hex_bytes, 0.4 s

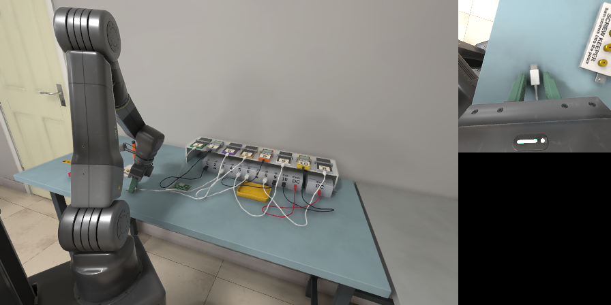R -353 490 739, -39 92 -2, -5 0 100, 31. Base. Camera 505, 2 40 92, 100 -5 0

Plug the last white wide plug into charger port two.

802807808800800800FFF800800800
